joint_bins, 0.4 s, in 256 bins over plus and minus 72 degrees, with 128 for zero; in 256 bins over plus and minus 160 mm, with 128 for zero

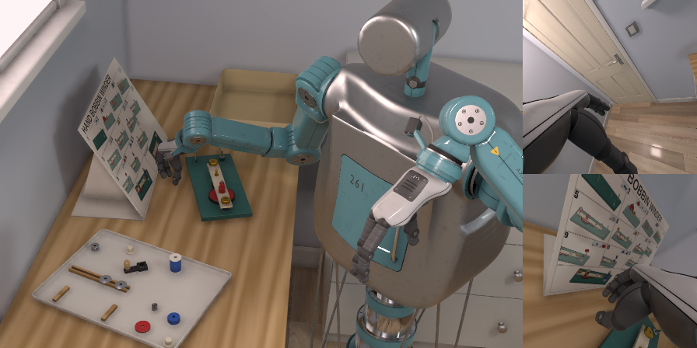R joints -19 23 42 120 0 -96 63, 218 -596 91, 0 -1 -100, -5 -100 1, 27, tips 15 26 124, 24 68 125, 6 68 125. L joints 107 56 -51 116 84 -111 54, 426 266 504, 0 0 -100, -100 0 0, 96, tips 15 12 123, 21 -106 124, 4 -106 125. Torso joints 343. Base. Camera 1133 766 1188, -56 -62 -55, -76 65 5

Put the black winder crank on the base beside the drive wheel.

132 133 118 127 135 137 117 61 128 131 127 128 126 128 128 126 127 128 128 128 128 128 128 128 255 128 128 128 128 128 128 128 128 128 128 128 128 128
